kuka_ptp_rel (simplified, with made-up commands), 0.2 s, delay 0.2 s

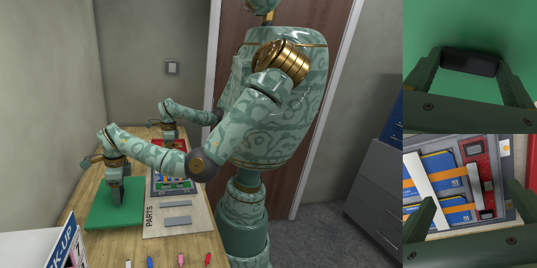R joints 17 -1 -34 98 64 -143 79, 365 -55 78, 0 1 -100, 24 -97 -1, 91. L joints 33 17 -29 76 68 -120 77, 484 219 61, 1 0 -100, 24 -97 0, 69. Torso joints 476. Base. Camera 215 784 549, 1 -92 -40, -100 -3 6

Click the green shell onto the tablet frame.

R: PTP_REL {A1 1.96, A2 4.13, A3 4.80, A4 -0.72, A5 4.11, A6 -0.69, A7 -3.96}
R: GRIP(109.8)
L: PTP_REL {A1 -3.24, A2 -3.54, A3 -2.96, A4 5.64, A5 0.08, A6 -5.25, A7 8.87}
L: GRIP(61.1)
